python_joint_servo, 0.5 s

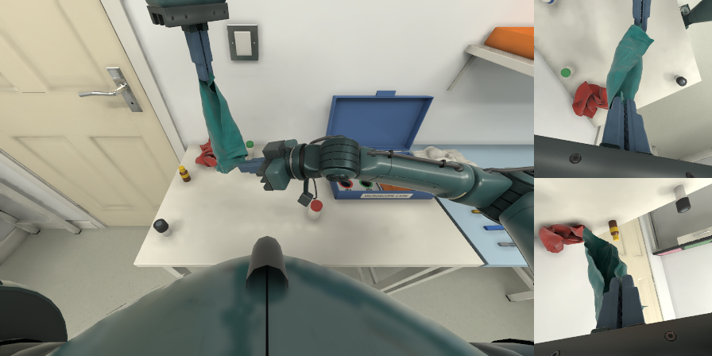R joints 67 40 -77 127 49 -38 30, 411 51 194, 37 82 -43, -91 41 1, 2. L joints 138 19 -122 75 136 -92 93, 486 117 370, 0 1 -100, -76 65 0, 2. Torso joints 343. Base. Head 0 48. Camera 108 0 489, 67 0 -74, 0 -100 0
right.servo_j([1.177, 0.702, -1.352, 2.211, 0.850, -0.660, 0.521])
right.gripper.move(0.002)
left.servo_j([2.406, 0.325, -2.133, 1.300, 2.369, -1.610, 1.622])
left.gripper.move(0.002)
torso.move(0.343)
base.move(0.000, 0.000, 0.000)
head.move(0.000, 0.838)

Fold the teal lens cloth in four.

right.servo_j([1.394, 0.761, -1.353, 2.264, 1.220, -0.898, 0.432])
right.gripper.move(0.000)
left.servo_j([2.399, 0.400, -2.133, 1.412, 2.328, -1.562, 1.995])
left.gripper.move(0.001)
head.move(-0.002, 0.836)
